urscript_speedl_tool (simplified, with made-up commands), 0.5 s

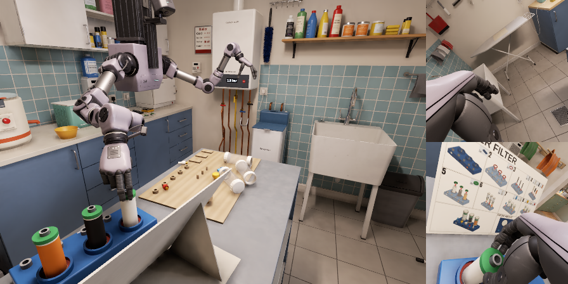R -242 342 541, 2 100 0, 32 0 -95, 37, tips 15 20 124, 23 72 125, 5 73 125, -12 43 56, -28 40 51. L 240 73 1621, 0 100 0, -95 0 31, 96, tips 15 12 123, 26 -105 124, 5 -106 125, -16 -106 122, -40 -102 103. Base. Camera 496, 0 33 94, 100 -1 0

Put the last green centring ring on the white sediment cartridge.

right: speedl(in_tool([0.000, 0.000, 0.000, 0.00, 0.00, 0.00]), a=5)
right: rq_move(123)
right: set_thumb([-0.002, -0.025, 0.002])
right: set_index([0.002, 0.021, 0.002])
right: set_middle([0.000, 0.019, 0.003])
right: set_ring([0.000, -0.001, 0.004])
right: set_little([0.000, -0.001, 0.004])
left: speedl(in_tool([0.000, 0.000, 0.000, 0.00, 0.00, 0.00]), a=5)
left: rq_move(0)
left: set_thumb([0.000, 0.000, 0.000])
left: set_index([0.000, 0.000, 0.000])
left: set_middle([0.000, 0.000, 0.000])
left: set_ring([0.000, 0.000, 0.000])
left: set_little([0.000, 0.000, 0.000])
set_base([0.000, 0.000, 0.000])
